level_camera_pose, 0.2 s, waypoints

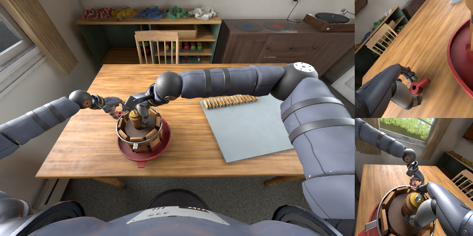R -151 394 289, -23 96 -18, -74 -5 68, 45, tips 16 13 124, 24 73 126, 6 73 125, -10 43 56, -22 42 51. L -314 548 439, 0 100 0, -43 0 -90, 43, tips 15 -17 124, 23 -76 125, 6 -76 125, -10 -40 66, -21 -39 59. Base. Camera 567, 0 80 60, 100 0 0
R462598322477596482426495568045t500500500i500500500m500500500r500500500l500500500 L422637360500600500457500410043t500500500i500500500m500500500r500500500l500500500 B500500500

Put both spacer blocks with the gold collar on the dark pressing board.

R462599322478596482426495568046t500499500i500501500m500501500r500499500 L422637360500600500457500410034t500496500i500503500m500505499
